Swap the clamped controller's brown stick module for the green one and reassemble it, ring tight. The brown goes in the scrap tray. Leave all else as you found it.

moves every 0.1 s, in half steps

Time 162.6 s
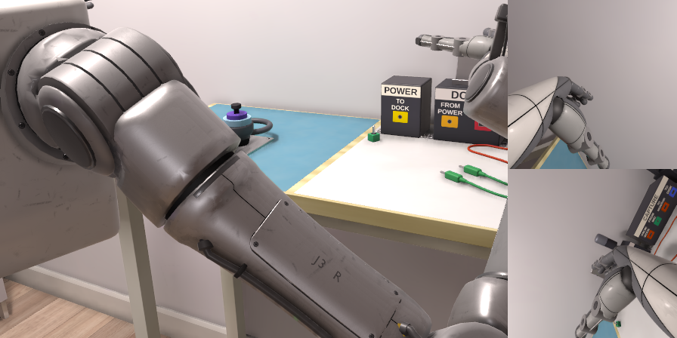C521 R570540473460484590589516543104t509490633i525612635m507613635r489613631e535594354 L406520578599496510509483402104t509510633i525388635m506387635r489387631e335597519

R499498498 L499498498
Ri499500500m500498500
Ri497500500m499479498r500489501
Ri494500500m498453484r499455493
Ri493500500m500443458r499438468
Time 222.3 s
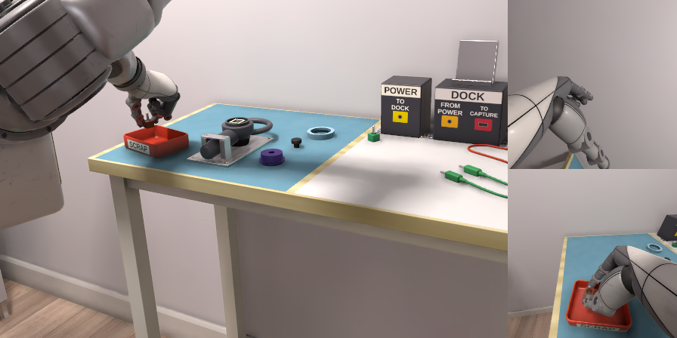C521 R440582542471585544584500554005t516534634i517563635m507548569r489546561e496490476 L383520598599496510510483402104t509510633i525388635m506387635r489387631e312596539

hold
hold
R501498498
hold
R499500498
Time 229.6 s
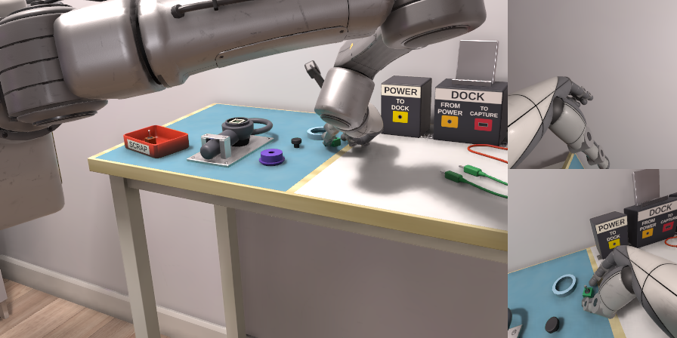C521 R532593525463567564587500549012t515530634i516571635m507546580r489543571e540516407 L383520598599496510510483402104t509510633i525388635m506387635r489387631e312596539

R498502501t500499500i500501500m500501500r500500501
Rt499497501r500500501
Rt499495501i499506501
Rt499497501
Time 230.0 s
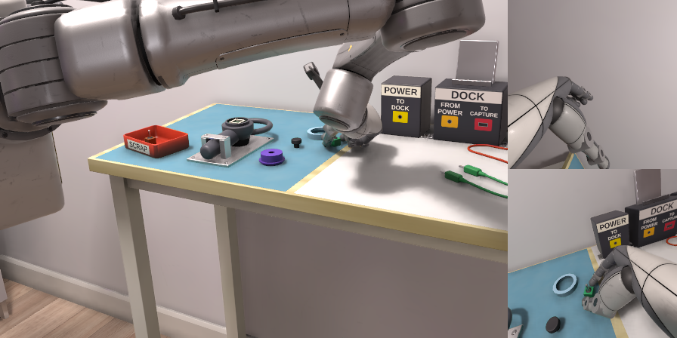C521 R532593526463567564587500549013t515530634i516572635m507547580r490543571e540517407 L383520598599496510510483402104t509510633i525388635m506387635r489387631e312596539

Rt500500501i500500501
Rt501504501i500496501
R499498498i500495500
Rt501505500i501493500
Rt501506500i501493500
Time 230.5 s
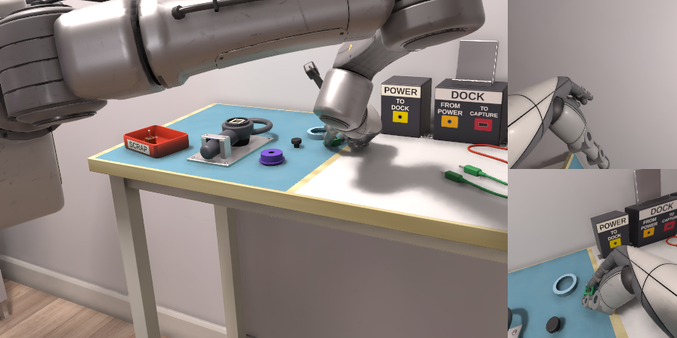C521 R532593526463567564587500549007t516534635i517567636m507547580r490543571e540516407 L383520598599496510510483402104t509510633i525388635m506387635r489387631e312597539

Rt501505500i501494500
Rt500504498i500494498
Rt501512496i502487495m500500498r500500497
Rt502516494i503484493m500500496
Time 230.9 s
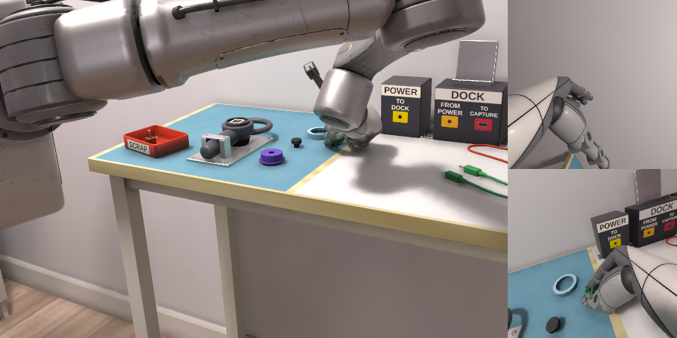C521 R532593526463567564587500549004t516535634i517564636m507548579r490544571e540516407 L383520598599496510510483402104t509510633i525388635m506387635r489387631e312596539

Rt501511497i501491497r500500497
Rt501510497m500500497r500500497
Rt501510497m500500497r500500497
Rt501510497m500500497r500500497
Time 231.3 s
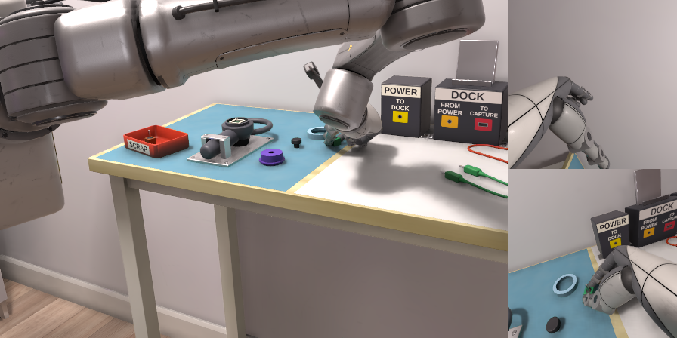C521 R532593526463567564587500549004t516536634i517564636m507548575r490544566e540516407 L383520598599496510510483402104t509510633i525388635m506387635r489387631e312596539

hold
Rt501510497m500500497r500501497
Rt501510497m500500497r500501497
Rt501509497m500500497
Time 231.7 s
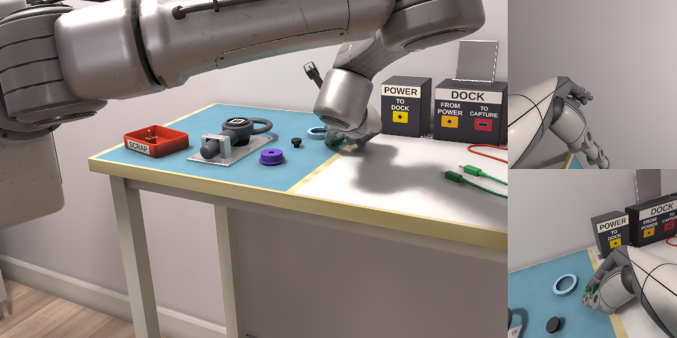C521 R532593526463567564587500549004t516536634i517564636m507548571r490544563e540516407 L383520598599496510510483402104t509510633i525388635m506387635r489387631e312596539

R499496496t501509497i502490497m500500497r500501498
R499486496t501510498m500501497
R499472498t501510498r499501499
R499446498t500510497r499501499
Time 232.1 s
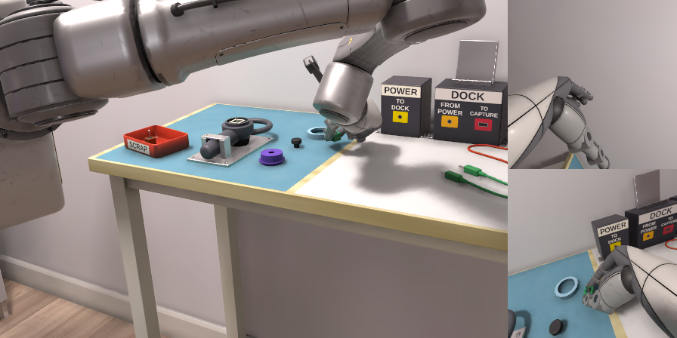C521 R532589526463567565587500549005t516536634i517564636m507549568r489546561e540514407 L383520598599496510510483402104t509510633i525388635m506387635r489387631e312596539

R498422499t501510497
R489414497t500511497i501489497
R479420498500498500500t500511497
R456442500500486500500t501511497
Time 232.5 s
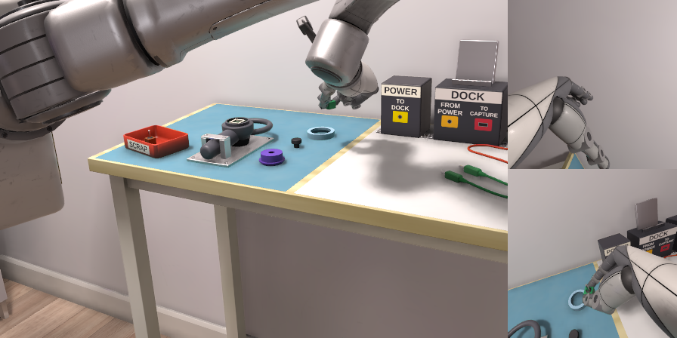C521 R529573526463567564586500550005t516536634i517564636m507549567r489546560e537501405 L383520598599496510510483402104t509510633i525388635m506387635r489387631e312597538

R433466504500472500500t501510497i502490496
R414488505500466500500t501512497i502488496
R404500504501466502500t501514496i502486495
R399504503501466502500t501512496i502488496
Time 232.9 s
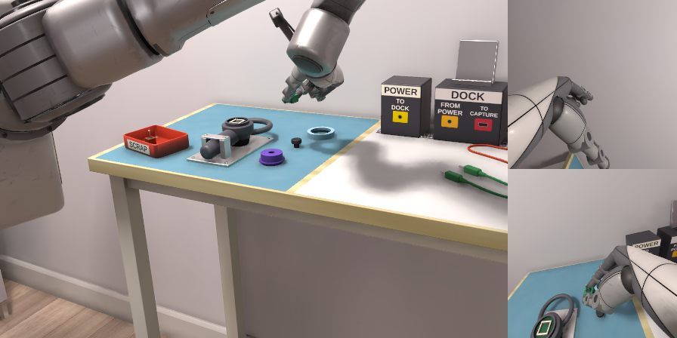C521 R510571527449567554573500569004t516536634i517564636m507549567r489546560e535494409 L383520598599496510510483402104t509510633i525388635m506387635r489387631e312596539

R402504505500466500500t501514495i502486495
R422502503500474500500t501512496i502488496
R448500500500482500500t501514496i502486495
R474500497t500509497i501490497
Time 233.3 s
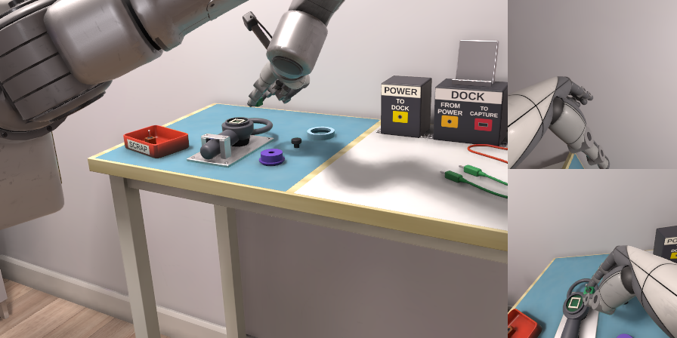C521 R495571527441567544560500580004t516536634i517564635m507549567r489546560e533492415 L383520599599496510510483402104t509510633i525388635m506387635r489387631e312596539

Rt500509497
Rt500510497
Rt500510497
R498498499t500510497
R491502505501498498500t500510497
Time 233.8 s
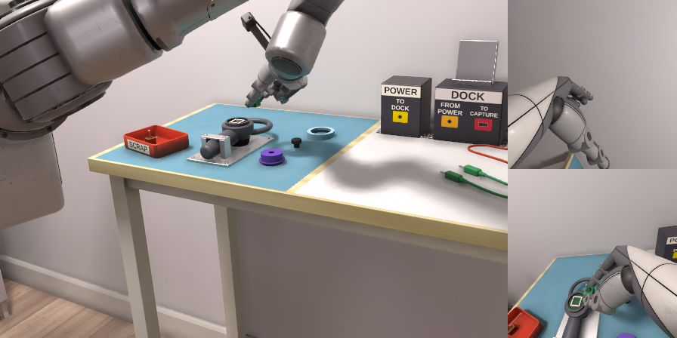C521 R495571527441567544560500580005t516536634i517564636m507549567r489546560e533492416 L383520598599496510510483402104t509510633i525388635m506387635r489387631e312596539

R482506509500496492500t500510497e500508521
R472512518500496485500t500510498e499512534
R463514523501496483500t500510498i502490497
R463516523501496483500t500511497i502489497
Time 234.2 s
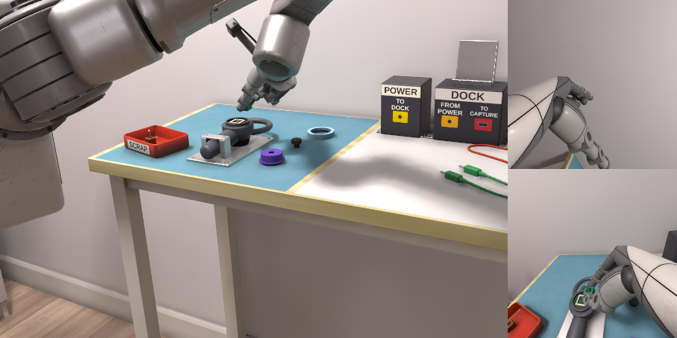C521 R489574531445572543557495582005t516535634i517564636m507549567r489546560e533495422 L383520598599496510510483402104t509510633i525388635m506387635r489387631e312596539

R469516517501496483500t500510497i501490497
R482518509502496485500t500510497i501490497
R490516503501498489500t500510497
R498514499t500510497
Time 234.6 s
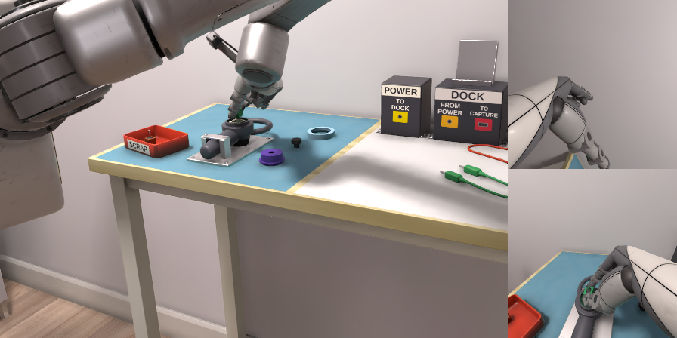C521 R485578534452577542554489583005t516536634i517564636m507549567r489546560e533500427 L383520598599496510510483402104t509510633i525388635m506387635r489387631e312596539

R499510496t500510497
R499506496t500510497
Rt500510497
R497500497t500510497
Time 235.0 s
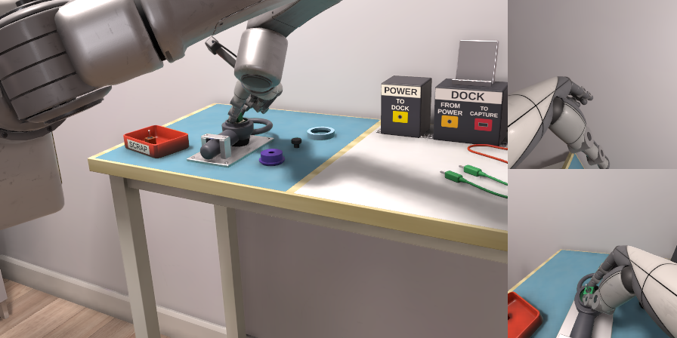C521 R485580534452577542554488583005t516536634i517564636m507549567r489546560e534502427 L383520598599496510510483402104t509510633i525388635m506387635r489387631e312596539

R495500495501500502500t500510497
R497502497501500510500t500510497
R501502498500500521500t500509497
R506504498499500527500t500511497i502487496
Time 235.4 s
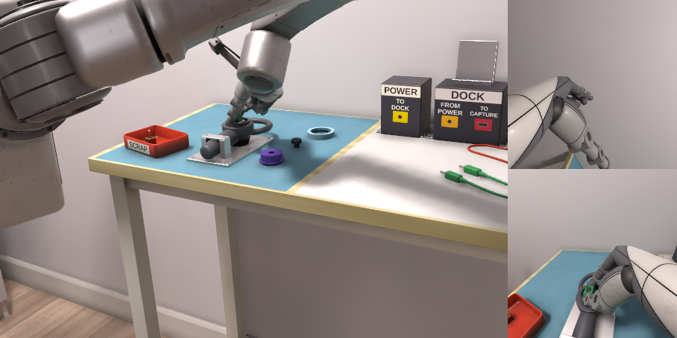C521 R485580534447574542555492583004t516536634i517565636m507549567r489546560e535503426 L383520598599496510510483402104t509510633i525388635m506387635r489387631e312596539

R508506498499500525500t500513496i503485495
R506506498499500517500t500516495i503483494
R504506499t501518494i503482493
Rt501520493i503480492
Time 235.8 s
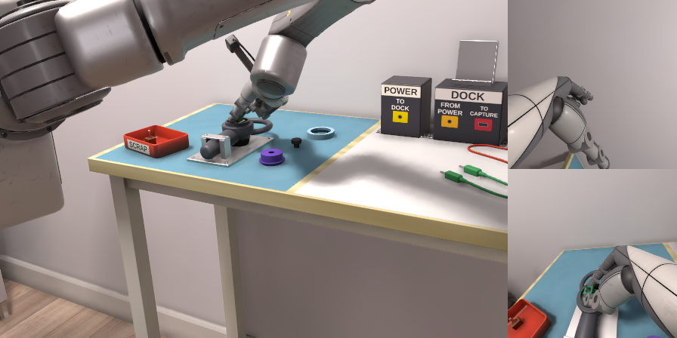C521 R486581534438567541555500583004t516536634i518564636m507549567r489546560e535504425 L383520598599496510510483402104t509510633i525388635m506387635r489387631e312596539

R501502498t501521493i503479492
Rt501519494i503482493
Rt501521493i503480492
Rt501521492
Rt501521492
Rt501516495i503484495
Rt500505499i501495499
Rt500499500i500501500
hold
Rt500499500
Rt500498500i500501500
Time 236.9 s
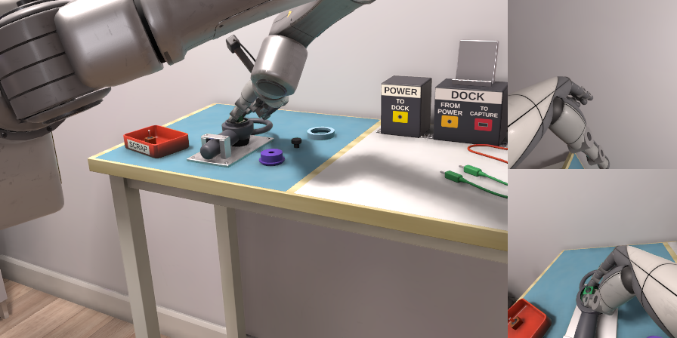C521 R486581534438567541555500583006t516535634i517565636m507549567r489546560e535504425 L383520598599496510510483402104t509510633i525388635m506387635r489387631e312596539

Rt499496500i499503499
Rt499495500i499504499
Rt499494501i499503500
Rt499493501i499503501
Rt499493501i499503501
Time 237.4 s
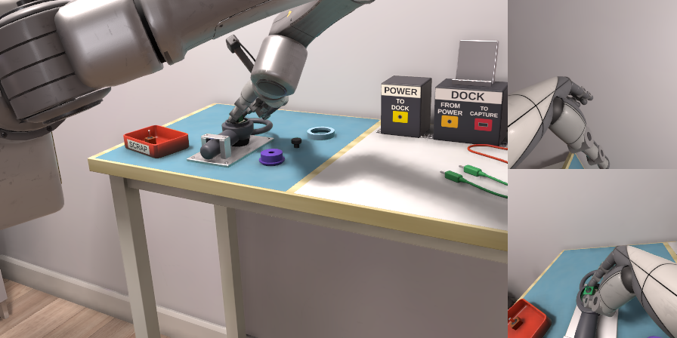C521 R486581534438567541555500583007t516534633i517567635m507549567r489546560e535504425 L383520598599496510510483402104t509510633i525388635m506387635r489387631e312596539

R499496498t498492501i499504501
R501492498
R501488498t498492501
R499488498t499494501i499503500
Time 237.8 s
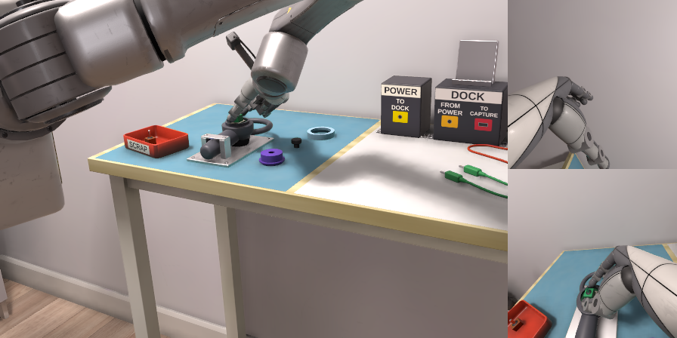C521 R486580534438567541555500583015t515529634i516570636m507549567r489546560e534502425 L383520598599496510510483402104t509510633i525388635m506387635r489387631e312596539

Rt500499501i500500499m500500502r500499502
R499496498t501504500i500499500m500499505r500499506
Rt501505500m500497506
Rm499500505r501499506
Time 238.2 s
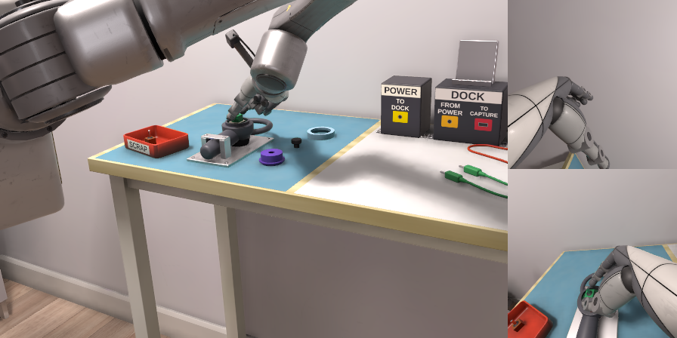C521 R486579534438567541555500583012t515530635i516571636m507546573r489545566e534501425 L383520598599496510510483402104t509510633i525388635m506387635r489387631e312596539

Rt500502500i500498500m499500508r501498506
Rt501505500i501494500
Rt501506500i501494500
Rt501505500i501493500
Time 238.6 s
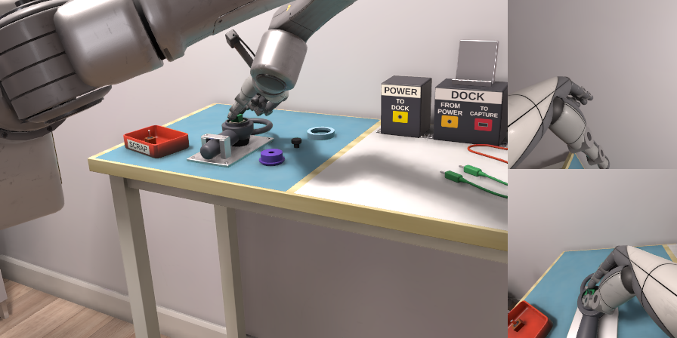C521 R486579534438567541555500583006t516534635i517566636m506547580r490543571e534501426 L383520598599496510510483402104t509510633i525388635m506387635r489387631e312596539

Rt500501500i500494500
Ri500494500
Rt501508498i501493498
Rt502520493i503483492m500500497r500501498
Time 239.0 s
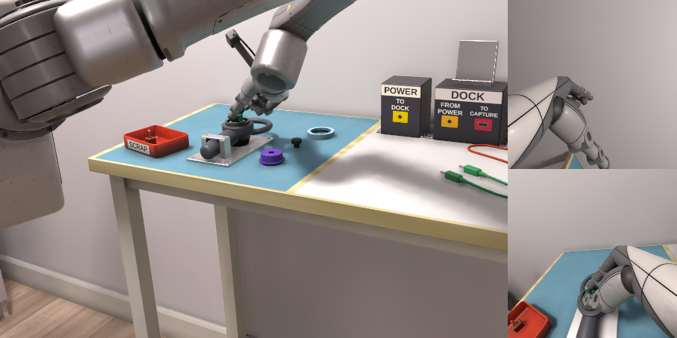C521 R486579534438567541555500583002t516536635i517560636m506547580r490543571e534501425 L383520598599496510510483402104t509510633i525388635m506387635r489387631e312596539

R499500496t503530488i505474487r500500497
Rt503529488i505476487m500500497r500500497
Rt502524489i505475487m500500497r500500497
Rt502524489i505474486m500500497r500500497
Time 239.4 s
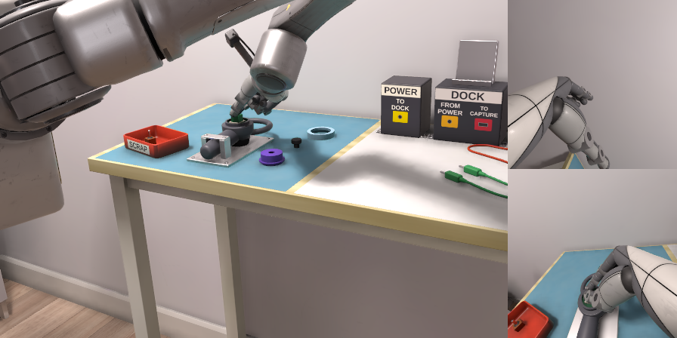C521 R486578534438567541555500583000t517542633i518558635m506547575r490544567e534501425 L383520598599496510510483402104t509510633i525388635m506387635r489387631e312596539

Rt502525488i505473485m500500497r500500497
Rt503526488i506472484m500500497r500501497
R501504498t503527488i506471484m500500497
R501506498t503528487i506470483m500500497r500501498
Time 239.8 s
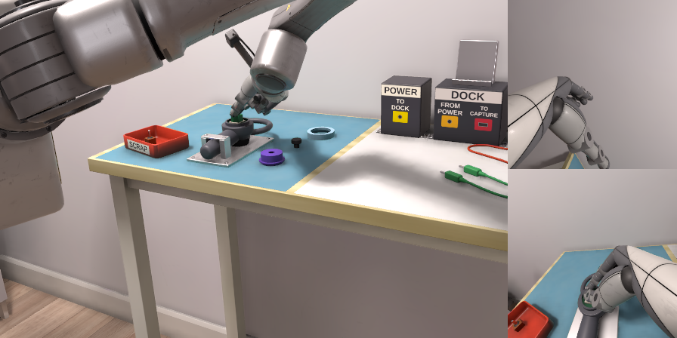C521 R486578534438567541555500583000t517542633i518558635m507548572r490545563e534501425 L383520598599496510510483402104t509510633i525388635m506387635r489387631e312596539

R501508498t503529486i507469482m500501497r499501498
R501514498t503530486i507468481
R501518498t503530485i507467480r500501499
R501522498t503531484i507466479
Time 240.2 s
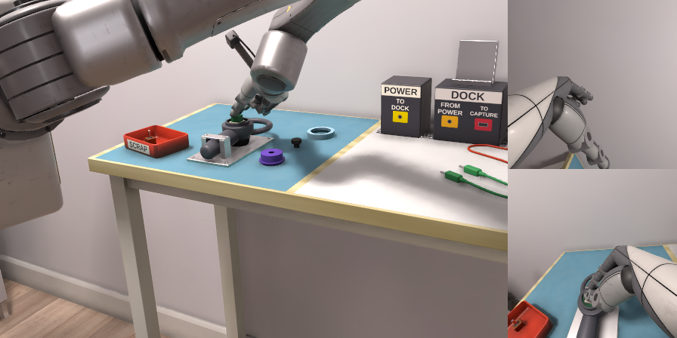C521 R486579534438566542555499583000t517543633i518558635m507549569r489546561e535502425 L383520598599496510510483402104t509510633i525388635m506387635r489387631e312596539

R501526498t504533482m500500499
Rt504534482i507465479
Rt504534482i507464478r500501499
Rt504534482m500500499
Rt504534482
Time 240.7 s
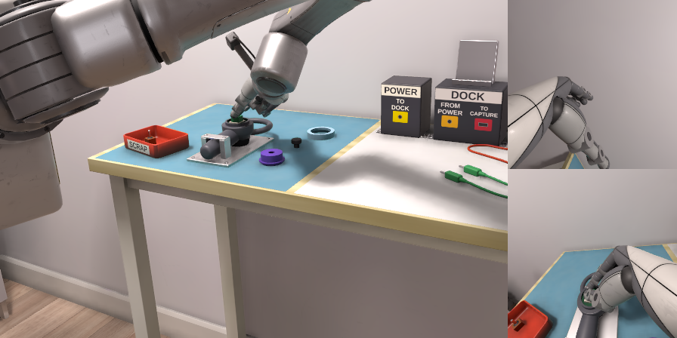C521 R486579534438566542555499583000t517543632i518558635m507549568r489547560e535503425 L383520598599496510510483402104t509510633i525388635m506387635r489387631e312597539

Rt503527488i505472485
R500520500t501509497i502490496
R500518500t500499500i500501500m500500501
R500514500
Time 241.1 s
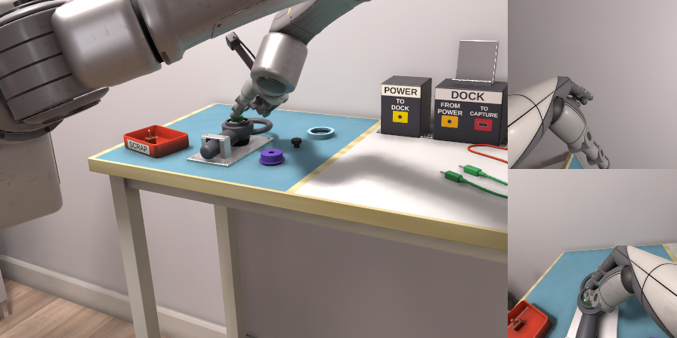C521 R486579534438566542555500583000t517543632i519558635m507549568r489547560e535503425 L383520598599496510510483402104t509510633i525388635m506387635r489387631e312597539

R500512500t500499500i499501500
R499508498t500499500i500502500
R499506498t499497500i499505500
R499502498t498491501i498511501m500500502r500498503
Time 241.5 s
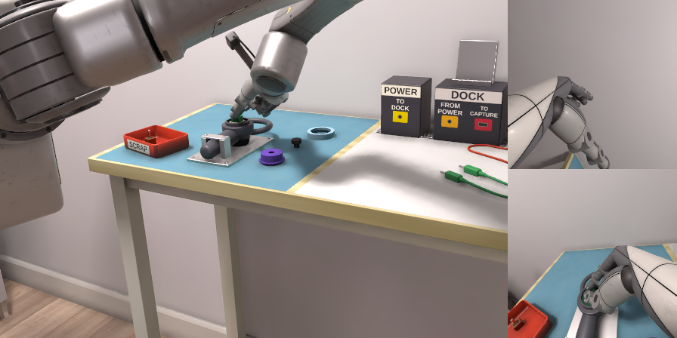C521 R486579534438567541555500583000t517541632i519559634m507549569r489547560e535502425 L383520598599496510510483402104t509510633i525388635m506387635r489387631e312596539

R501500498t497485502i497516501m500497505r500497507
R499492498t496480502i498515500m500499504r500497507
R499484496t497481501i499511500r500499506
R502478493t498491500i500507500m500500502r500500504
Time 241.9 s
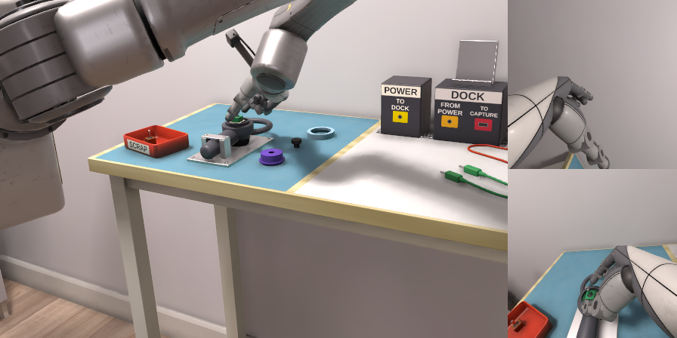C521 R486578534438567541555500583025t514521634i516578635m507547573r489543568e534501425 L383520598599496510510483402104t509510633i525388635m506387635r489387631e312596539

R508478492t500498500m500500502
R518484484t500502500m500500506
R528490480r500500501
R528492480
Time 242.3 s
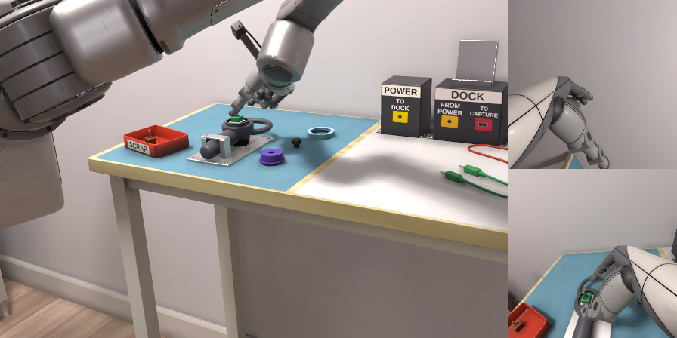C521 R489575532438567541555500583029t513519634i516581635m507547579r489544571e533495422 L383520598599496510510483402104t509510633i525388635m506387635r489387631e312596539

R522494483
hold
hold
hold
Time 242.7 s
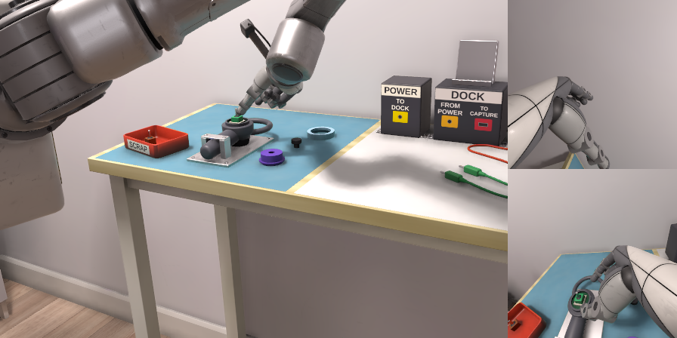C521 R492574530438567541555500583028t514520634i516582635m507547580r489544571e533493421 L383520598599496510510483402104t509510633i525388635m506387635r489387631e312596539

hold
hold
R499500496
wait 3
R499492496t499496500i500504500
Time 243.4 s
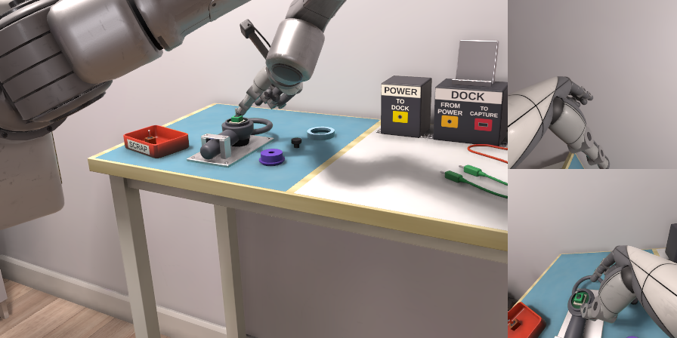C521 R492574530438567541555500583029t513520634i516582635m507547580r489544571e533493421 L383520598599496510510483402104t509510633i525388635m506387635r489387631e312596539

R500484494500502500500t499493500i500507500
R509474479500506500500t499494500
R518472460501514502500
R522482436502532501500e526544406
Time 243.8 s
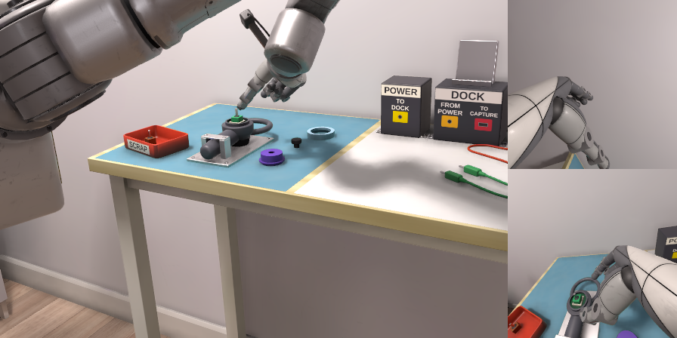C521 R495570525441567546562500579038t512513634i516588635m507547580r489544571e533491415 L383520599599496510509483402104t509510633i525388635m506387635r489387631e312596539

R523498419502548501500e533582389
R524514414502554501500e527592403
R521532419502552501500e517582435
R517556433502544501500e513578465
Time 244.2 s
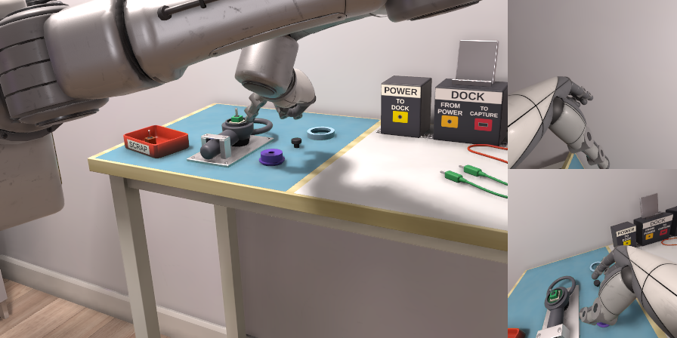C521 R500574508461565565586500551039t512513634i516588635m507547580r489544571e538508395 L383520598599496510509483402104t509510633i525388635m506387635r489387631e312596539

R514574446502536501500
R508568462502524501500
R503550474502516501500
R501526487500508500500
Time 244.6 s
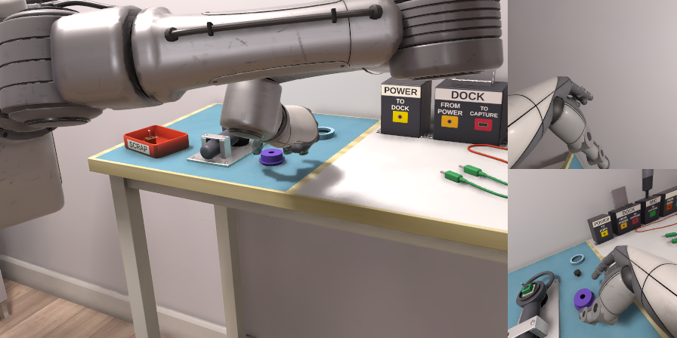C521 R503586502472564572593500537039t512513634i516588635m507547580r489544571e540522392 L384520598599496510510483402104t509510633i525388635m506387635r489387631e312596539

hold
hold
hold
R499504502t501503500i500498500
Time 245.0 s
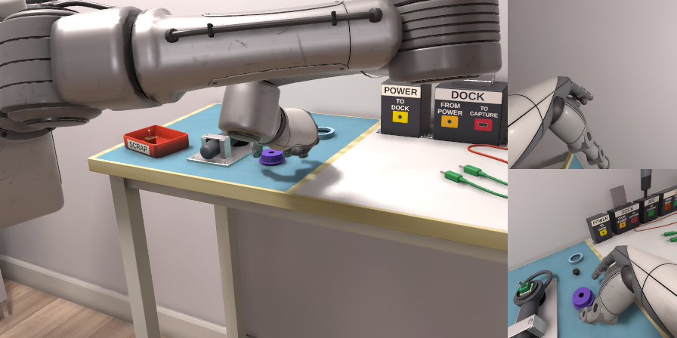C521 R503587502472564571593500536038t512513634i516588635m507547580r489544571e540523392 L383520598599496510510483402104t509510633i525388635m506387635r489387631e312596538

R496510507t501506500i500495500
R494516514i500495500
R493518519t500502500i500495500
R493516519t500501500i500495500
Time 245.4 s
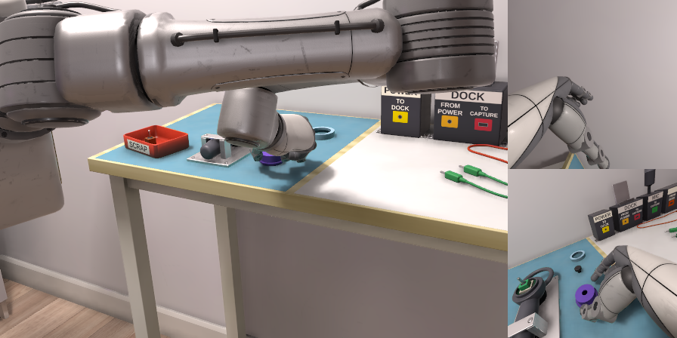C521 R502590505472564571593500536030t513518634i516582635m507547580r489544571e540526396 L383520598599496510510483402104t509510633i525388635m506387635r489387631e312596538

R494514514t500501500i500496500
R496510507t500503500i500496500
R497506505t501504500i500496500
Rt501504500i500496500
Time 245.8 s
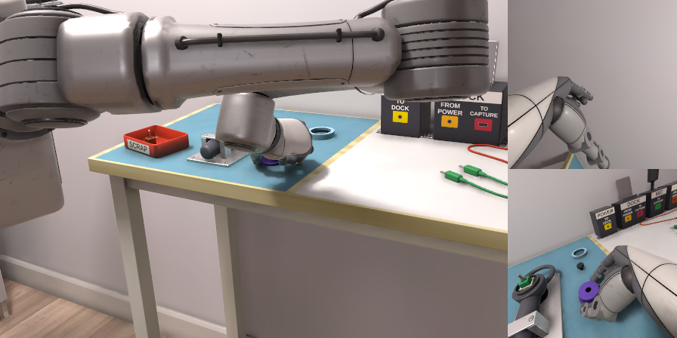C521 R501592507472564571593500536025t514521634i516578635m507547580r489544571e541529399 L383520598599496510510483402104t509510633i525388635m506387635r489387631e312596538

Rt501504500i500496500
Rt499500500i499500500
Rt500506499i500494499m500500499r500500499
Rt501512498i502488498m500500496r500500497
Rt501514497i502486497
